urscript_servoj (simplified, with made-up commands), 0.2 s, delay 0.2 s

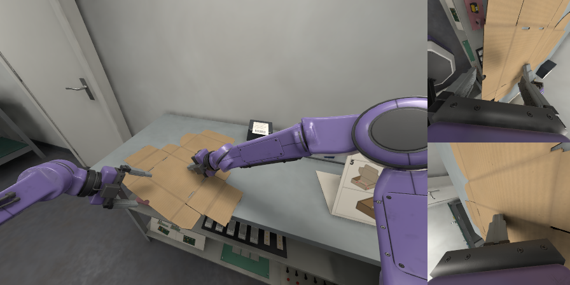R joints 139 12 36 106 -113 0 -18, 560 44 17, 48 61 -63, -38 -50 -78, 0. L joints 106 87 84 128 -47 -66 -80, 447 209 45, 32 -63 -71, 59 -45 67, 94. Torso joints 575. Base. Camera 136 -9 455, 80 -8 -60, -10 -100 0
right: servoj([2.4253, 0.2007, 0.6340, 1.8547, -1.9768, -0.0029, -0.3207])
right: rq_move(255)
left: servoj([1.8478, 1.5263, 1.4590, 2.2334, -0.8180, -1.1457, -1.4020])
left: rq_move(0)
set_torso([0.575])
set_base([0.000, 0.000, 0.0000])

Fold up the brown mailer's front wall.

right: servoj([2.4261, 0.1855, 0.6248, 1.8527, -1.9746, 0.0111, -0.3186])
left: servoj([1.8146, 1.3956, 1.4081, 2.1428, -0.8812, -1.0593, -1.4298])
